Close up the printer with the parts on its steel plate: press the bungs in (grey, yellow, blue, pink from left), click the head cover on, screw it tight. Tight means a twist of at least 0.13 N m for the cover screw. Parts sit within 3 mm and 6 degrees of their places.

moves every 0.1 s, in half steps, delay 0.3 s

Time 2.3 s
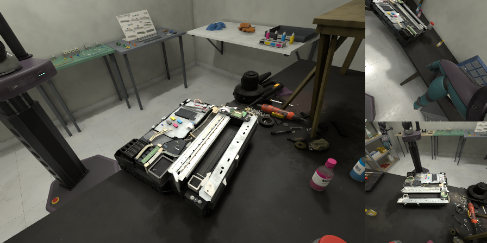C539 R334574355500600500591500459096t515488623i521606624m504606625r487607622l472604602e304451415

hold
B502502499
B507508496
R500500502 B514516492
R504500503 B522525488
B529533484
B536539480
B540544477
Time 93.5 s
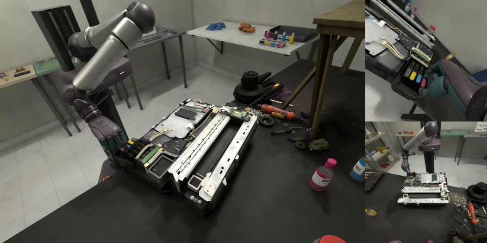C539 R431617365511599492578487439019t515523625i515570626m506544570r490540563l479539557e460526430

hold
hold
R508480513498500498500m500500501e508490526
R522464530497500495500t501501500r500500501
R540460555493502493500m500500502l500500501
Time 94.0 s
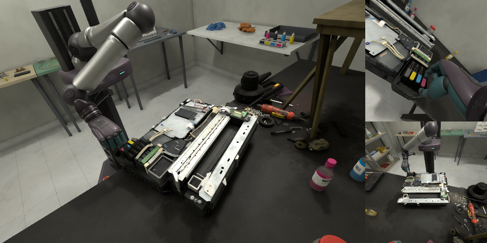C539 R431617364511599492578487439020t515522625i515571626m506544572r490540565l479539559e460526430

R552472570489502490500
R543486561491502491500
hold
R509498518
hold
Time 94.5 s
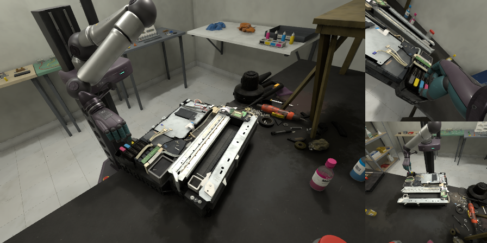C539 R437611372514598488577482439020t515523625i515571626m506543574r490540566l478539560e463521443

hold
hold
hold
Rt515507500i500511500m500499504r500500502
Rt540525492i502533496m499509530r500498515l501499506
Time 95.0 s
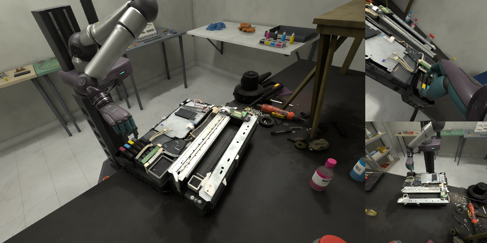C539 R439611375516598487576479439020t515523625i515571626m506544574r490540566l478539560e463520445

Rt551545476i505556484m497551551r497523547l497508530
Rt537560461i510558473m498597532r492574548l487541544
Rt502561454i509537478m499597501r493604514l479576524
Rt488540469i507515488m500560480l481571500
Rt488517488i503505495m501519486r500531486l493540487
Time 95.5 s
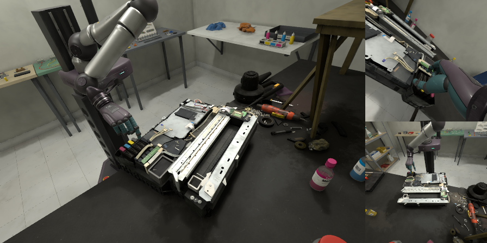C539 R439611375516598487576479439023t562553612i518615618m505568619r489546599l480541579e463520445

Rt495501501i498493507m500500499r500504497l500515489
Rt497486510i491463524m499458518r501479513l502499501
Rt489473512i491429528m500412503r504430511l507462513
Rt479460508i495420516m502405467r507406477l515427496
Rt469457496i499442501m503439454r506426451l516429468
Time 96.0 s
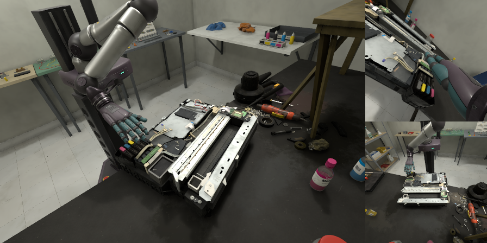C539 R439611375516598487576479439027t559601576i526640601m504647608r483638604l459616592e463520445

Rt475469495r504469452l506459460
Rt484481494i500492498l504489474
Rt495494498i500497499m500499494r500500493l504500492
R498500500t497496498m500500495l502500495
R496506499m500500496l501501496
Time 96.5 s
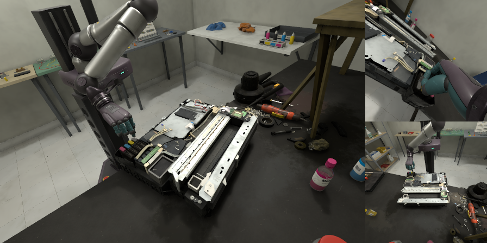C539 R439611375516598487576479439000t526550583i517550625m506544580r490540570l476538567e463520445

R496516501i500498500
R494526501i500498500
R496534499
R497542495i500501500
R497548493
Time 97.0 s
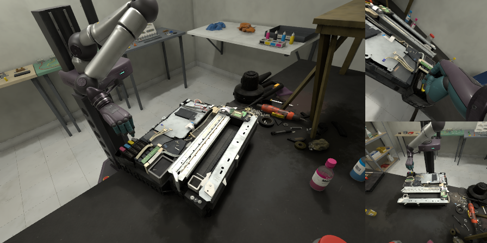C539 R439612375516598487576479439000t521544581i517548624m506544575r490540566l477539560e463521444

R495542495i500502501
R494538497i500501501
R496518501i499502501
R497498506i499503501
R497486506i499504501
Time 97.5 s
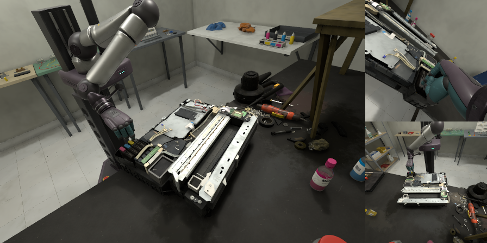C539 R439616375518597486576477439000t521543581i518543623m506544574r490540566l477539560e464525441

R496478501i499505502e501484520
R487478490
R479486479i499503501
R479504479i500501500
R485522482
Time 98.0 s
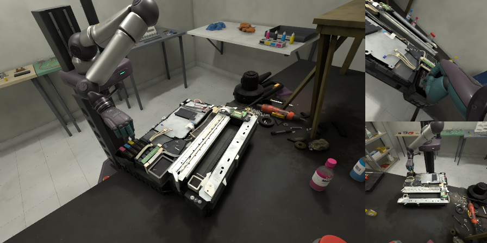C539 R439615375516598487576479439000t521543581i518546624m506544574r490540566l477539560e463523443

R492538489
R493546491i500502501
R495542495i500502501
R495536495i499502501
R494518501
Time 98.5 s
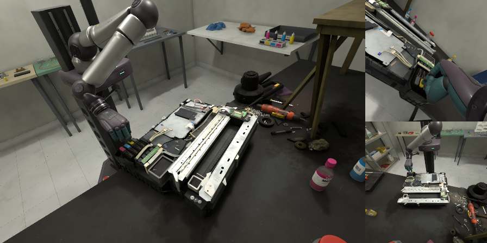C539 R437616372516598487576479439000t521544581i518545624m506544574r490540566l477539560e463525438

R495500505i499504501
R495488505i499505502
R494480501i499506502
R486480486
R480486473i500501500
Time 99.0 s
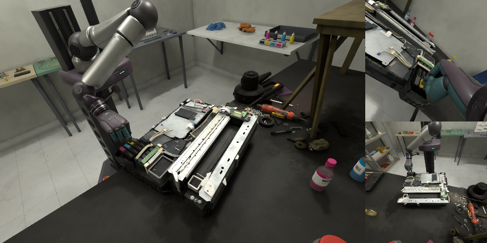C539 R437616372517598487576478439000t521544581i518546624m506544574r490540566l477539560e463525438

R478504470i500498499
R485522478
R492538487i500498500e502538474
R495546491
R495542495i499503501
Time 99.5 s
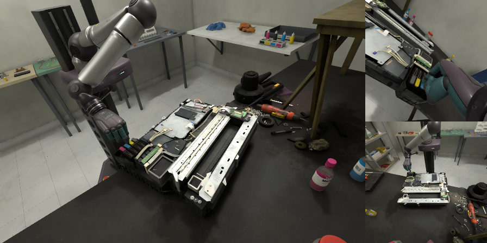C539 R434614368516598487576479439000t521544581i517549625m506544574r490540566l477539560e461524434

R492538497i500503501
R493520503
R493500507i499504502
R495488507i499504502
R493480503
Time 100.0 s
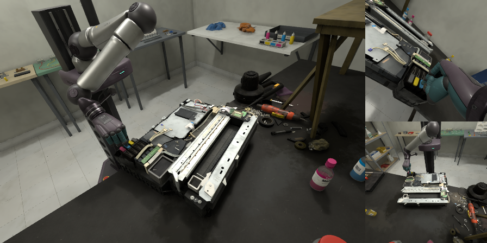C539 R434616367519597486576477439000t521544581i518544623m506544574r490540566l477539560e461527432

R485480490
R473486480
R473504478i500499500
R480522483
R490538488
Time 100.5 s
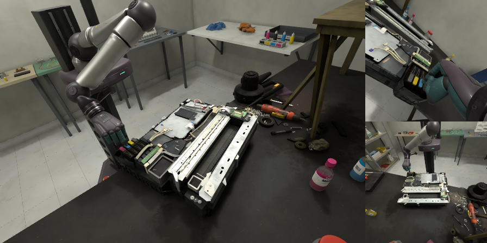C539 R433614367516598487576479439000t521544581i517549625m506544574r490540566l477539560e461525433

R493548491
R495542493e503536482
R494536497
R494518501i500502501
R495498505
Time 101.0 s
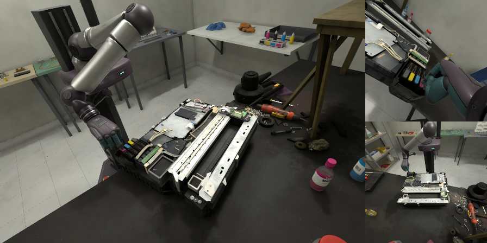C539 R431616364517598486576478439000t521544581i518546624m506544574r490540566l477539560e460527427

R495486505i499503501
R497476506i499503501
R497464504
R497458504i500501500
R498468502i500499500
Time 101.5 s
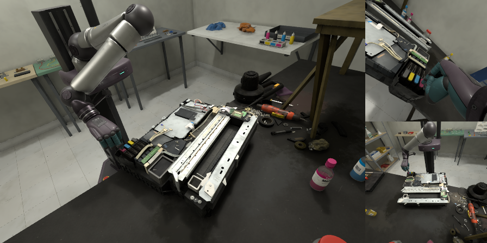C539 R430616364517598487576479439000t521544581i518547624m506544574r490540566l477539560e460527428

hold
R498492500
hold
hold
hold
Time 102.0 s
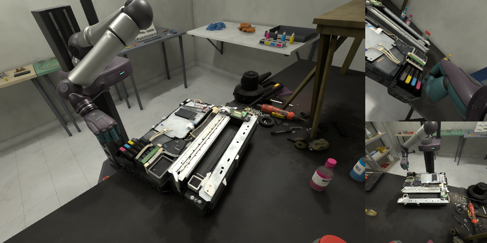C539 R430610364516598487576479439000t521544581i517548625m506544574r490540566l477539560e459522431

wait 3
Rt500501502i499503501
Rt499499517i498517504
Rt497481538i497537504l501500500
Rt495458541i498549499
Rt496447525i500541495l501500500
Ri501524495l501500500
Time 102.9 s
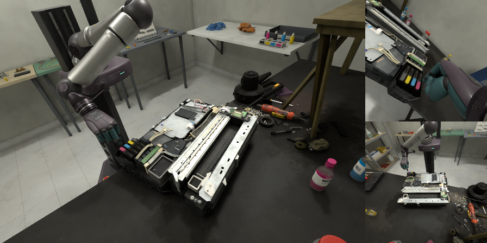C539 R430609364516598487576479439000t520544590i516557627m506544574r490540566l477539560e459522431

Rt499479498
hold
hold
R532500527502502502500e518494553
R567500552505502507500e527482605
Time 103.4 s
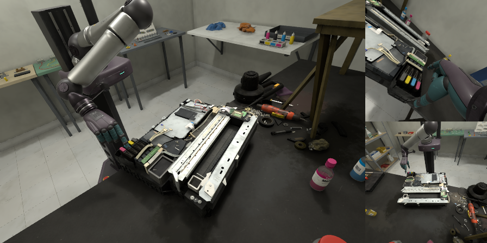C539 R430609364516598487576479439072t515488623i515606624m506544574r490540566l479539560e459522431

R601498580507504509500e528470654
R618498590509504509500e518460675
R623498597509504509500
R627500598509504509500
R625500598508504511500
R627500598508504511500
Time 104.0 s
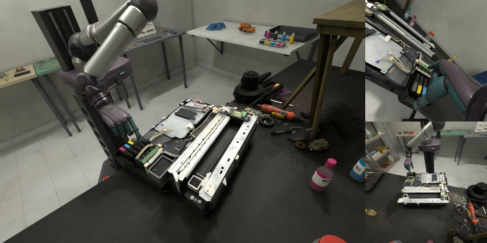C539 R442610374512599490576484437072t515488623i515606624m506544574r490540566l479539560e463518449

R627498598508504511500
R627500598509504509500
R625502600509504509500
R621506597507504507500
R607514593505502507500
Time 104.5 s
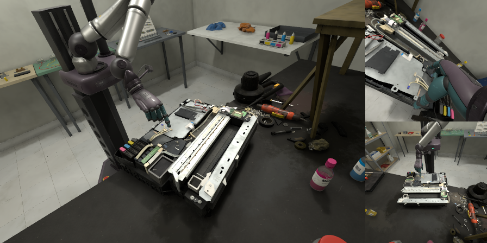C539 R469610395504600496575495434072t515488623i515606624m506544574r490540566l479539560e456507483

R589522584
R558522559
R531514535
hold
hold
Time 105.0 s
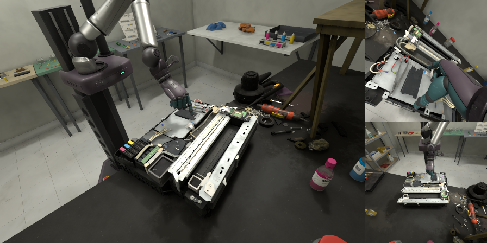C539 R490613413499600500574501433072t515488623i515606624m506544574r490540566l479539560e449502492

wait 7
R496498497
hold
hold
hold
hold
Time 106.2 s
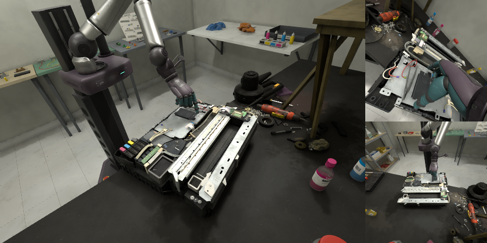C539 R493614415499600500574501433072t515488623i515606624m506544574r490540566l479539560e449502492

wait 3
R498512500500502500500
R500526502
R500534502
R500532502500502498500
R498522500
R496512499
hold
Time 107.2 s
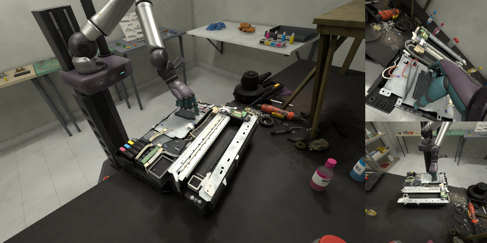C539 R493617415499600500573501432072t515488623i515606624m506544574r490540566l479539560e451505493

hold
hold
hold
Rt500505502i500492502
hold
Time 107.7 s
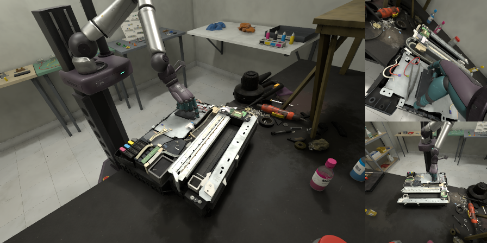C539 R493620415500600501573501432072t515488623i515606624m506544574r490540566l479539560e453509495

hold
Rt500505501
Rt500506501i500493501m500500499l500500499
Rt500511502i500487502m500500497r500500497l501500497
Rt500514503i500483503
Rm500500497r500500497
Rt500516503i500483502m500500497r500500497l501500497
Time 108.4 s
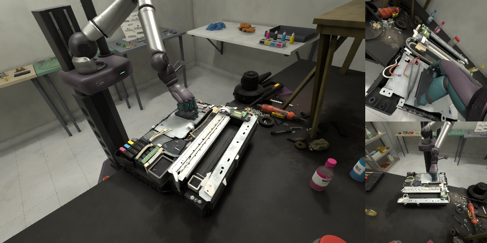C539 R493620415500600500573501432063t515493624i515598625m506544573r490540565l479539559e453509495

Ri501484501m500500497
Rm500500497r500500497
Rm500500497r500500497l500500498
hold
Rm500500497r500501497l500501498
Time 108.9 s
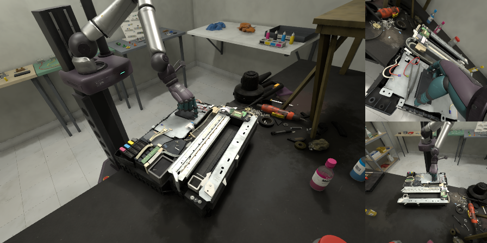C539 R493620415499600501573501432062t515493625i515597626m506544569r490540561l479539555e452509495

R498500500500500500500
Rm500500497l500501499
hold
Ri500484502m500501498r499501499l500501499
Rt500509502i500491502m500501500r500501500
Rt500501500i500499500m500500501r500499500l500499500
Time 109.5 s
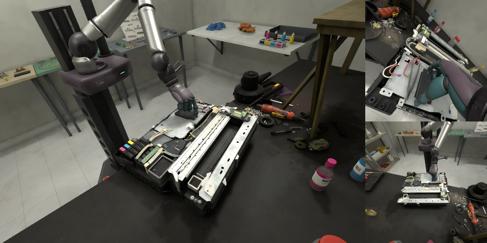C539 R493620415499600501573501432062t515493625i515597625m506544563r490540557l479540552e452509494

Rt500498500i500502500r500499500l500499501
Rt500497499i500504500
Rt500497499i501508498m500499502r500500502l501500502
Rt500497499i501507498m500499506r500499503l501499503
Ri500506498m500500506r500501505
Ri500506498m500500506r500500504
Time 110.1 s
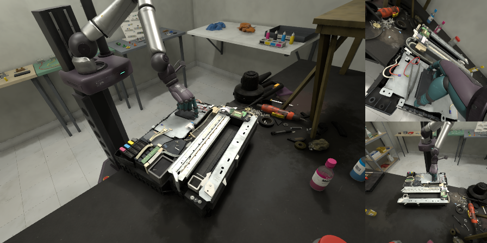C539 R493620415499600501573501432066t515491624i515600625m506544564r490540557l478540552e452509494

Rt500499500i500501500m500500505l500501504
Rr500500502
Ri500498501r500500502l500500503
Rr500500502
Rr500500502l500500501
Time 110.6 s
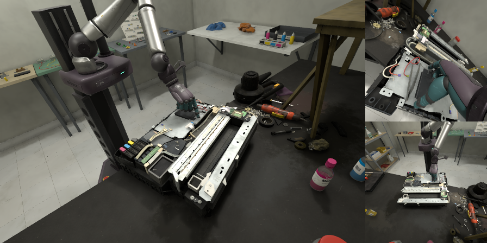C539 R493620415499600501573501432072t515488623i516607623m506543573r490540563l479539557e453509494

Rl500500501
hold
Rr500500501
hold
hold
R498500500
R498502500
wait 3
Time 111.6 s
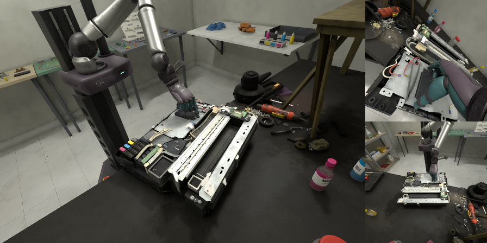C539 R493620415499600501573501432072t515488623i516605624m506543574r490540566l478539560e453509494

Rt500505501i499495501
hold
Rt500505501i500495501
Rt500503501
Rt500509502i500495501m500500499r500500499l501500499
Rt500515503i500490503m500500497r500500497l501500497
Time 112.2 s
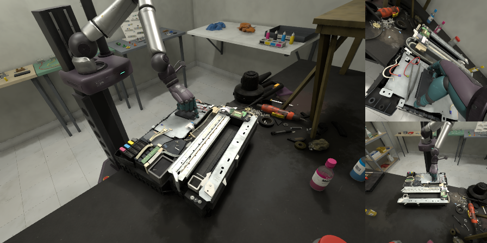C539 R493620415499600500573501432066t515491624i515601625m506543574r490540566l478539560e453510495

Rt500518503i500487503
Rm500500497r500500497
Rt501514502i501486503m500500497r500500497l501500497
Ri501485503m500500497r500500497
Rm500500497r500500497
Rm500500497r500500497l500500498
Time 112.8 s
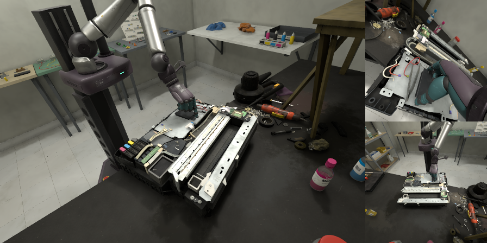C539 R493620415499600500573501432061t515495625i515600626m506543570r490540562l479539556e453509495

hold
R496498501m500500497r499501498l500500498
R496480501
R496458501
R496440499m500501498r500501499l500501499
R496430497
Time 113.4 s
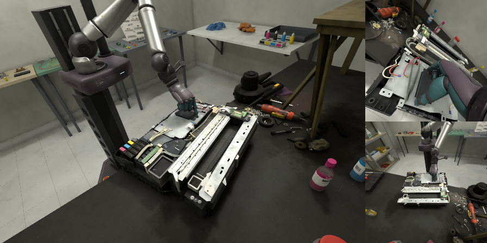C539 R493620415499600500573501432061t515495625i515599626m506543565r490540558l479539553e452509495

R498430498
R498434500i500487502m500501500r500501499l500501499
R498452500
hold
R498488500r499502499l500501500
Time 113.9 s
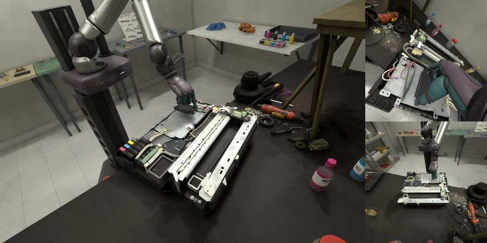C539 R493610415499600501573501432062t515495625i515599626m506544563r490541557l479540552e446498491

hold
hold
hold
hold
B506505500
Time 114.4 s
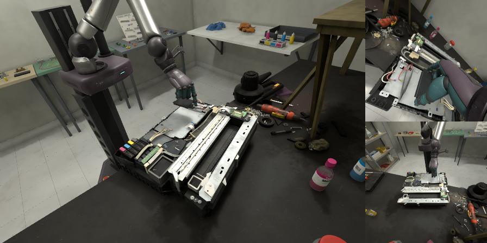C539 R493604415499600501573501432062t515495625i515599626m506545563r490543556l478542551e441491487

B517513500
B529523499
B539530499
B546536499
B550538499
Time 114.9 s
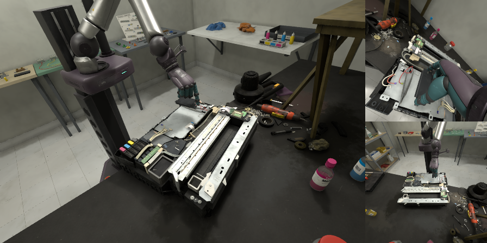C539 R499604415500600501573501432062t515495625i515599626m506545563r489543556l478542551e449491487

B549538499
B545534499
B538529499
B528521499
B516513500
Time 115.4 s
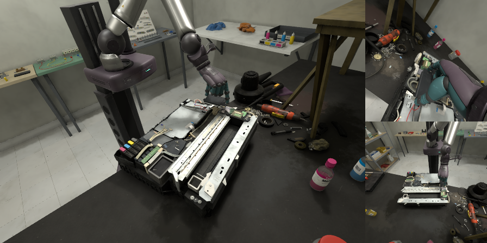C539 R531605415499600501573501431062t515495625i515599626m506545563r489543556l478542551e479491486

hold
hold
hold
hold
hold
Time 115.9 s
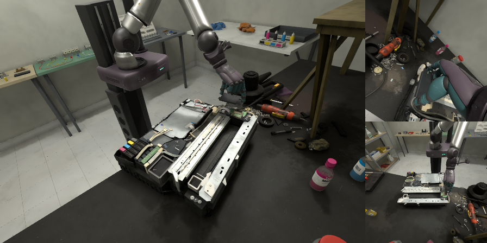C539 R541604414499600501573501431062t515495625i515599626m506545563r489543556l478542551e489490486

hold
hold
hold
R504504460500504500500
R514510421500508500500
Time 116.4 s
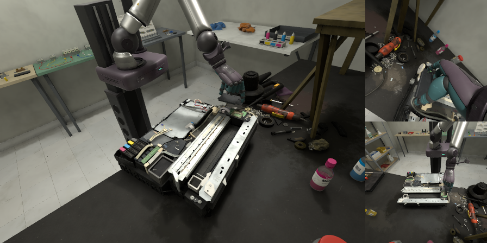C539 R541604414499600501573501431062t515495625i515599626m506545563r489543556l478542551e489491486

R527524401500510500500
R536536406
R530532438
hold
hold
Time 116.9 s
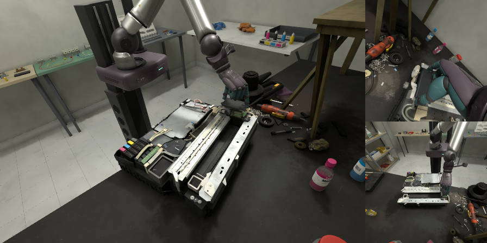C539 R544606404499600501570501429062t515495625i515599626m506545563r489543556l478542551e494494481

hold
hold
hold
hold
hold
R498510502
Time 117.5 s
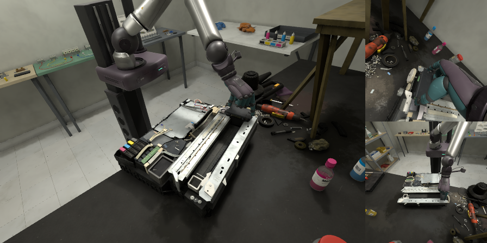C539 R547610398499600501569501428062t515495625i515599626m506545563r489543556l478542551e500499476

R498518502
R498520502
hold
hold
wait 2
Rt501510502i500489502
